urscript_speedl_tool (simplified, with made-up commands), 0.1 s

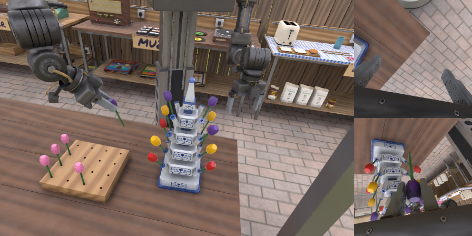R -179 376 567, 55 75 37, -44 -11 89, 26. L 295 468 732, 0 100 0, 96 0 28, 110. Camera 691, 4 59 81, 100 -7 0

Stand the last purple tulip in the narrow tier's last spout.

right: speedl(in_tool([-0.163, -0.174, -0.001, 0.15, -0.32, 0.42]), a=5)
right: rq_move(209)
left: speedl(in_tool([0.000, 0.000, 0.000, 0.00, 0.00, 0.00]), a=5)
left: rq_move(0)
